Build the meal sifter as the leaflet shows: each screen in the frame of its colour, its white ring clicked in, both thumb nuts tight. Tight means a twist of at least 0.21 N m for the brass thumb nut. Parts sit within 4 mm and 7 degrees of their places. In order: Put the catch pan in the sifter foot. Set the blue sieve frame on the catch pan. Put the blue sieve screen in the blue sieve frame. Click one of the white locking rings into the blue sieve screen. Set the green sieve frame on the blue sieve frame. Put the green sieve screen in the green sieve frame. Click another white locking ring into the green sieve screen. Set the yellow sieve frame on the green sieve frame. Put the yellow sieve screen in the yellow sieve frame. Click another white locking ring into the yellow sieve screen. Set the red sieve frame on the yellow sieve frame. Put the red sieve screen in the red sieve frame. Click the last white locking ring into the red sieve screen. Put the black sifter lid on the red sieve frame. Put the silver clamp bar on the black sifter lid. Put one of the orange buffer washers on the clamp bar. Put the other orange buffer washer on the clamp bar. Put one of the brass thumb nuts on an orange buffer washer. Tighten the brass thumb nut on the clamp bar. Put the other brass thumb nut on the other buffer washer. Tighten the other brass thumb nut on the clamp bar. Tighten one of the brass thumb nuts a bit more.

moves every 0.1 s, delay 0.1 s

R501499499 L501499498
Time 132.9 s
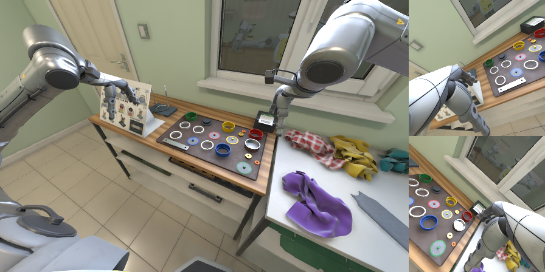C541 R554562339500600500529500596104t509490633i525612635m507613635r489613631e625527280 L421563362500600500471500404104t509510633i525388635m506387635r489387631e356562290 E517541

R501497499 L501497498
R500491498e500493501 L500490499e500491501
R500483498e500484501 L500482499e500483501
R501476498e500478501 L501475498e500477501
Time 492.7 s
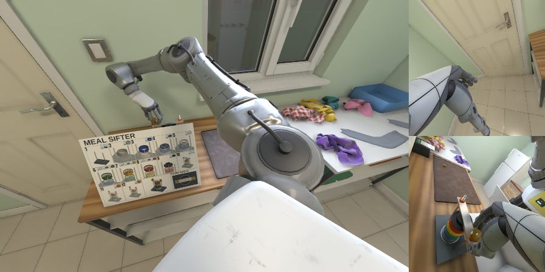C545 R433605381499600499593501462040t514523634i525579635m507579635r489544571e486533364 L342562205500600500579500438104t509510633i525388635m506387635r489387631e385561119 E449545

R501498500502446499500
R501498500501446500500
R501498500501446500500
R502499500501446500500e518476500
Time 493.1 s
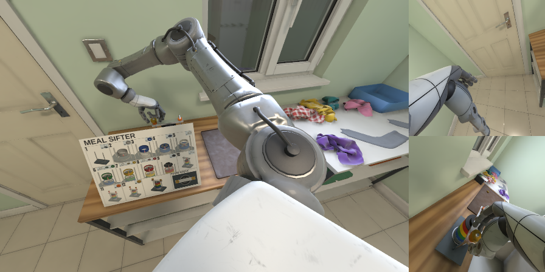C545 R433604381500600499592501539040t514523634i525579635m507579635r489544571e487522362 L342562205500600500579500438104t509510633i525388635m506387635r489387631e385561119 E449545

R502499500501458500500
R502498500500479500500
R501499500500495500500
hold
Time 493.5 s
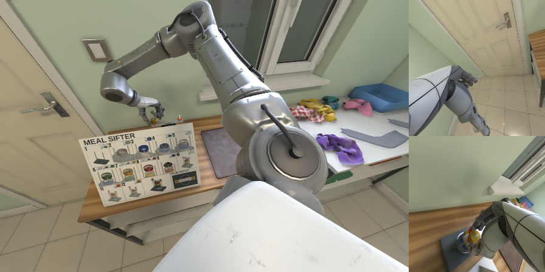C545 R433604381500600500563500577040t514523634i525579635m507579635r489544571e493515363 L342562205500600500579500438104t509510633i525388635m506387635r489387631e384561119 E449545

hold
hold
Ri500499500m500499500
Rt501504500i500496500m500495500
hold
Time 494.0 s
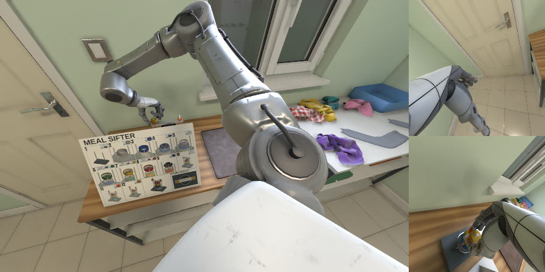C545 R433604381500600500564500577040t514523634i525579635m507579635r489544571e493515363 L342562205500600500579500438104t509510633i525388635m506387635r489387631e384561119 E449545

Ri500496500m500495500
Rt500503500i500496500m500495500
Rt500503500i500496500m500495500
Rt500499500i500496500m500495500
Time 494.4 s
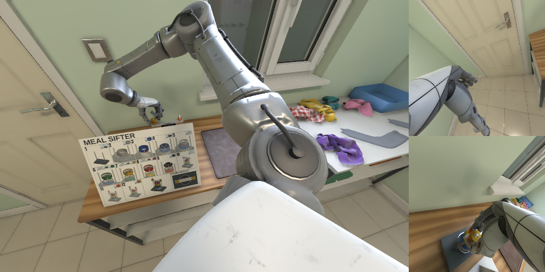C545 R433604381500600500564500577031t515526634i525574635m507573635r489544571e493515363 L342562205500600500579500438104t509510633i525388635m506387635r489387631e384561119 E449545

Ri500496500m500495500
Ri500496500m500495500
Ri500496500m500495500
R501499500500503500500i500496500m500501500
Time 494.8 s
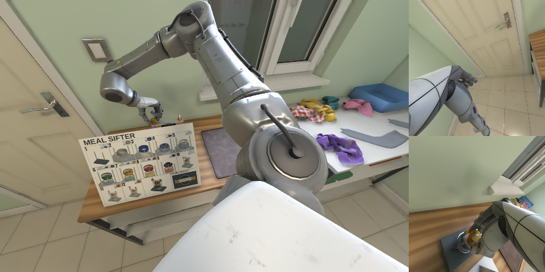C545 R433604381500600500564500577026t514525634i525568635m507567636r489544571e493515363 L342562205500600500579500438104t509510633i525388635m506387635r489387631e384561119 E449545

R501499500500522500500i500496500
R501500500500542500500i500496500
R501501500500551500500t500505500i500499500m500496499
R502500500500553500500t501510499i499498499m500493498r500500498
